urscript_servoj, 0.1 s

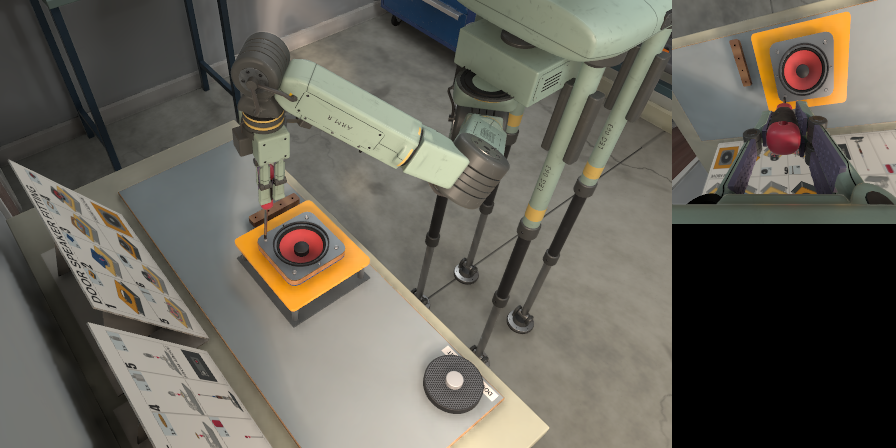R joints -41 112 65 79 68 113 141, 735 -43 243, 2 -8 -100, 17 98 -8, 28. Torso joints 605. Base. Camera 1057 568 921, -40 -52 -75, -79 61 0
servoj([-0.7110, 1.9617, 1.1383, 1.3816, 1.1824, 1.9685, 2.4572])
rq_move(195)
set_torso([0.605])
set_base([0.000, 0.000, 0.0000])

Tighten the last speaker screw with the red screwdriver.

servoj([-0.7514, 2.0163, 1.1854, 1.3826, 1.1090, 1.8970, 1.9798])
rq_move(214)
set_base([0.000, 0.000, 0.0001])
